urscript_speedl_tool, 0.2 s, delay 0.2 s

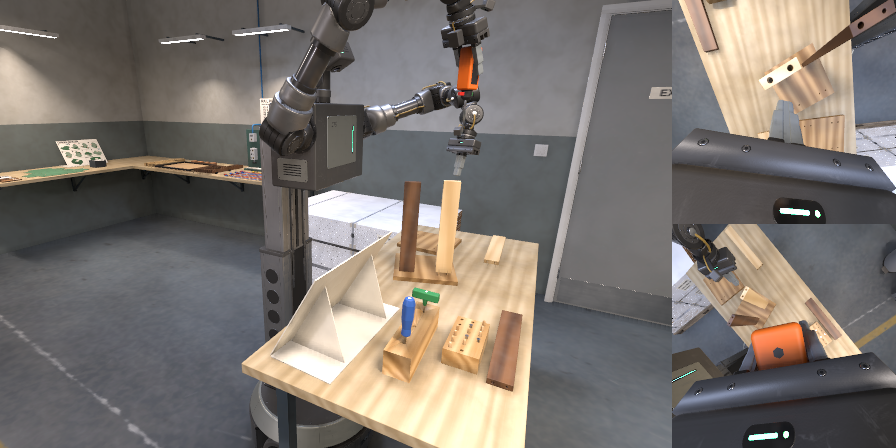R 362 -97 1074, 36 90 23, 55 0 -84, 42. L 449 226 1357, -20 96 -19, -59 4 81, 0. Base. Camera 636, 0 30 95, 100 -1 0

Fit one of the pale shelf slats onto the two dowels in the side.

speedl(in_tool([0.000, 0.000, 0.000, 0.00, 0.00, 0.00]), a=5) # right
rq_move(181) # right
speedl(in_tool([0.080, -0.024, -0.005, -0.04, -0.39, 0.18]), a=5) # left
rq_move(255) # left
set_base([0.000, 0.000, 0.00])
